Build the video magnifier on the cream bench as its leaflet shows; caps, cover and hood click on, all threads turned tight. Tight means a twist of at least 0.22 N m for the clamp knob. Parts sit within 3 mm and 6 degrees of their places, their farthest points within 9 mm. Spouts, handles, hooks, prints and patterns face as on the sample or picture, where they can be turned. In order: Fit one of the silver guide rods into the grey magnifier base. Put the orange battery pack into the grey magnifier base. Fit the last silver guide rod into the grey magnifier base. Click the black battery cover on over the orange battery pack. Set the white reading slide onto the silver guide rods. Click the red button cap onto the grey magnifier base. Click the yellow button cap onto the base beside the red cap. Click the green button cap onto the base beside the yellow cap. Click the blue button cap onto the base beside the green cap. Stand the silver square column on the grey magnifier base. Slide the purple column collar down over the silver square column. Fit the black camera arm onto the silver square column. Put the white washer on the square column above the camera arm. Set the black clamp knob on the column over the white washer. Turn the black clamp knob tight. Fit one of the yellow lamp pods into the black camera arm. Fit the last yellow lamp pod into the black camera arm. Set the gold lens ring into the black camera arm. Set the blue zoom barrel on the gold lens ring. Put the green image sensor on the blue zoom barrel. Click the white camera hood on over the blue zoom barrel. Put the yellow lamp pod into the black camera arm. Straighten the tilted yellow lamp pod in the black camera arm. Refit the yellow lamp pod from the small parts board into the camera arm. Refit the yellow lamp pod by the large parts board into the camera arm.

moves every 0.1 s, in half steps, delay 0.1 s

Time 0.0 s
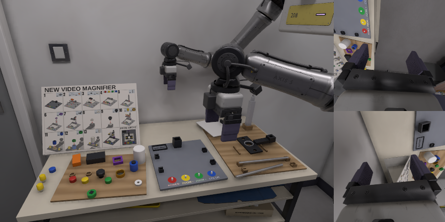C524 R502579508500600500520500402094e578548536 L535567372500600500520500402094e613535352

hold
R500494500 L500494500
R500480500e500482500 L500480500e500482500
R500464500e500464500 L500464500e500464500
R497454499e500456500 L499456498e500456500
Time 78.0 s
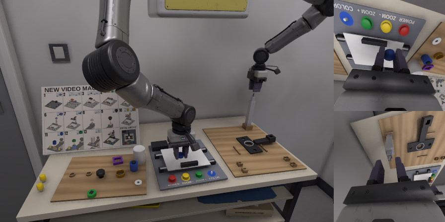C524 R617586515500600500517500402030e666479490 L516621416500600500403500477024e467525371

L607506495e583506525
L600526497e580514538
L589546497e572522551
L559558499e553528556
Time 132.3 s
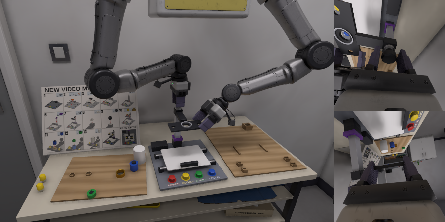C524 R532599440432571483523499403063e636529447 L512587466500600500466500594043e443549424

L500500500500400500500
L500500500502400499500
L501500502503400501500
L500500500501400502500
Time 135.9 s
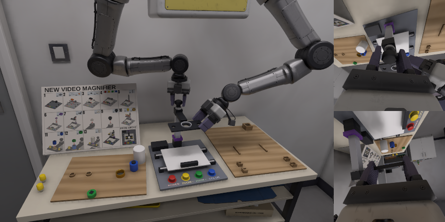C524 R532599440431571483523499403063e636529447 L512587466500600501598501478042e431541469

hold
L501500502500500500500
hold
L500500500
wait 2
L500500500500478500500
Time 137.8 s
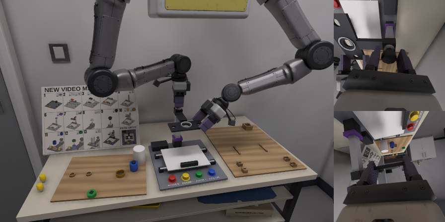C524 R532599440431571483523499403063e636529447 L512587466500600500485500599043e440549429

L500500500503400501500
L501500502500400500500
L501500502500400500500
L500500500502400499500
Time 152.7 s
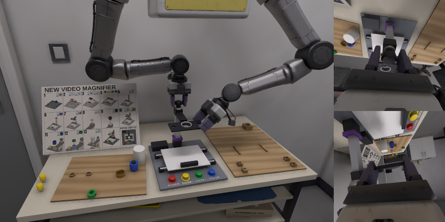C524 R532599439431571483523499403063e636529447 L512588466500600500596500527043e431544459

L500500500502398499500
L501500502502400499500
L501500502500400500500
L501500502500400500500
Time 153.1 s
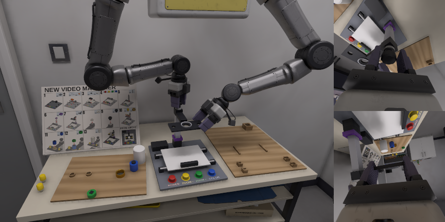C524 R532599439431571483523499403063e636529447 L512588466500600500550500587043e434548442

L500500500500400500500
L500500500503400501500
L500500500503400501500
L500500500500400500500
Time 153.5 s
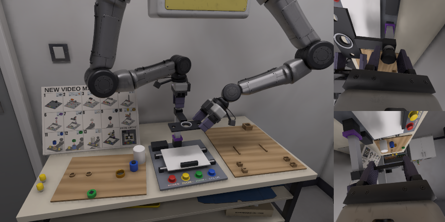C524 R532599439431571483523499403063e636529447 L512588466500600500476500597043e442549425

L499500503500400500500
L499500503502398499500
L500498500502398499500
L500498500500400500500
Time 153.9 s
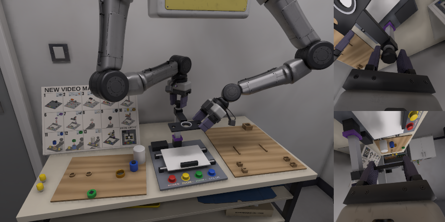C524 R532599439431571483523499403063e636529447 L512588466500600500415500552043e454548409

L501500502500400500500
L500500500501400502500
L500500500501400502500
L499500503502402499484
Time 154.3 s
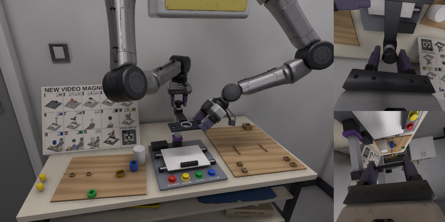C524 R532599439431571483523499403063e636529447 L512588466500600500402500478043e471543395

L498500501502420499500
L500498500500448500500e541480485
L500498500501492502500
L499500503501536502500
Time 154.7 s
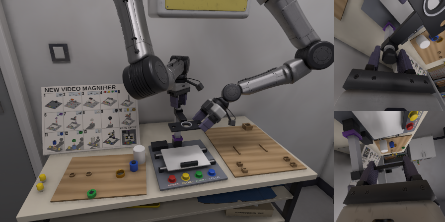C524 R532599439431571483523499403063e636529447 L512588465500600500431500427038e486536388

L499500503500570500500
L499500503500592500500
L499500503500602500500
L499500503500604500490e413534557
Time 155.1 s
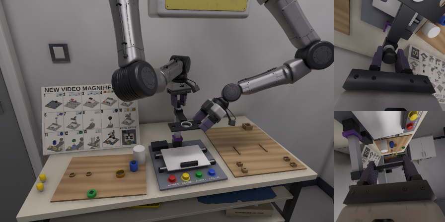C524 R532599439431571482523498403063e636529447 L512588465499600500407500464032e475541393

L499500503500604500500
L499500503500604500500
L499500503499604498500
L499500503499606498500
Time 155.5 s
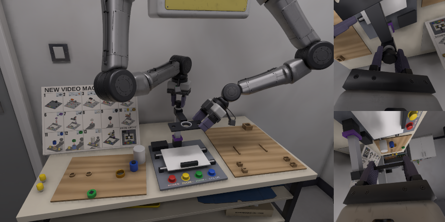C524 R532599439431571482523498403063e636529447 L512588465499600501408499539032e458547405

L499500503499604498500
L499500503497606499500
L499500503497608499500
L498500501497610499500
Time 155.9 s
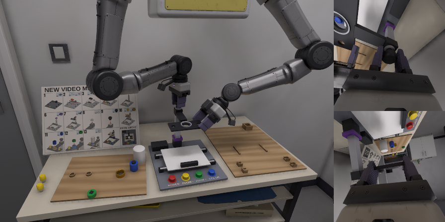C524 R532599439431570482522497403063e636529447 L513588466499600501459498591032e445549420

L498502501498614501490
L500502500498614501490
L500502500498616501490
L498502501500616500500
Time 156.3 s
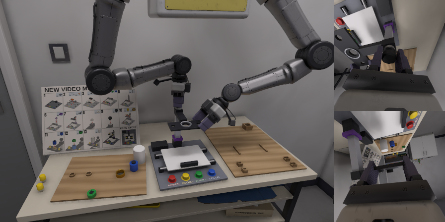C524 R532599439431570483521497402063e636529447 L513588466499600501532500595033e437549436

L498502501500616500500
L498502501500614500500
L500504500500616500500
L498504501499612503510
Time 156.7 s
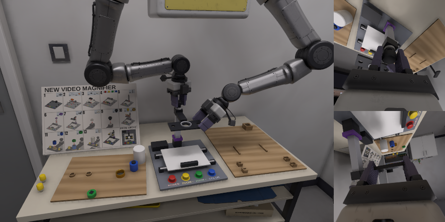C524 R532599439431570483521497402063e636529447 L513588466500600501589500546033e432546454

L497504499498594501500
L498500501500562500500
L500498500500514500500
L501498502500468500500
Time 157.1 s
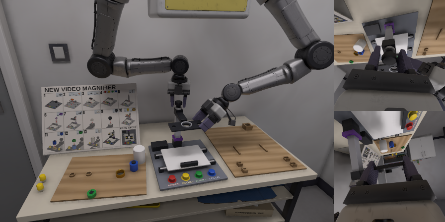C524 R532599439431570482523498403063e637529448 L512588466499600501599501484043e431541469

L499500498499432498500
L499500498500410500500
L498500501500400500500
L499502503502398499500
